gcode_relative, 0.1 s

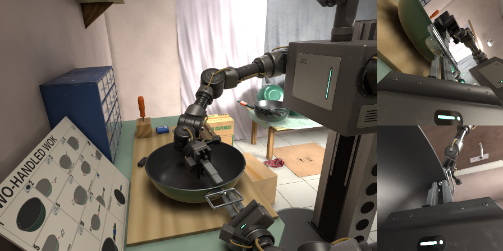R 542 207 88, -29 91 -28, 3 31 95, 12. L 525 251 70, 11 -99 8, -72 -2 69, 7. Base. Camera 699 729 475, -15 -92 -36, -98 18 -5

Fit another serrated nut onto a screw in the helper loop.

T2 G91 G1 X0.0 Y0.0 Z0.0 A0.0 B0.0 C0.0 S0.4
